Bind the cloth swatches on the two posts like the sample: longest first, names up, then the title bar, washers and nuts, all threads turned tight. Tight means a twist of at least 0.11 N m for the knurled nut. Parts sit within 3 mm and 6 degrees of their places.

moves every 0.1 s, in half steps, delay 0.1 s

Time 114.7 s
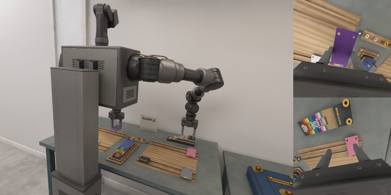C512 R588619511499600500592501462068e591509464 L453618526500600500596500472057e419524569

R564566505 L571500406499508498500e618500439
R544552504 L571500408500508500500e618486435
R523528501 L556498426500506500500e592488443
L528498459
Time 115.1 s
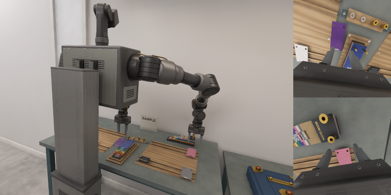C512 R598629512499600500593501463068e588516467 L466618510500600500594500467047e437524560

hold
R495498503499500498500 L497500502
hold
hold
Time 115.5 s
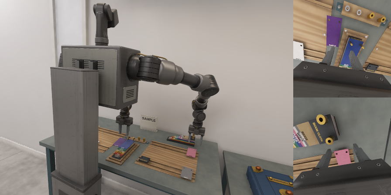C512 R598629512500600500593500463068e588517468 L467618508500600500594500467047e442524556

hold
L497488514500498500500
L491480537500496500517
L481490568500494500500
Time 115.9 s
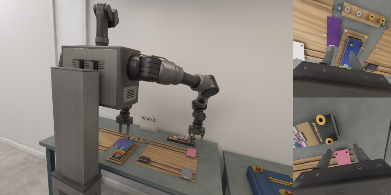C512 R598630511500600500593500463068e588517468 L467616511500600500595500468049e440522558

L476512586500492500500
L478546585500492500500
L484572566500492500500
L490574538
